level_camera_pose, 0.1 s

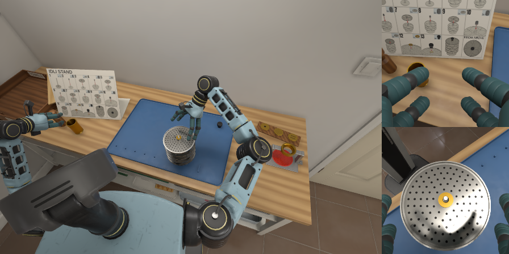R -56 652 484, -48 81 -34, -57 0 82, 112, tips 19 -65 132, 19 65 131, -19 65 131, -19 -66 131. L -641 621 531, 4 64 76, 100 0 -6, 34, tips 19 25 131, 19 -25 131, -19 -26 131, -19 26 131. Base. Camera 892, -3 80 60, 100 4 0
R486663371452581466443500582112t500500500i500500500m500500500r500500500 L340655383504564576600500494034t500500500i500500500m500500500r500500500 B500500500

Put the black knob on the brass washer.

R486663372451581467444500583112t500504500i500495500m500494500r500505500 Lr500501500
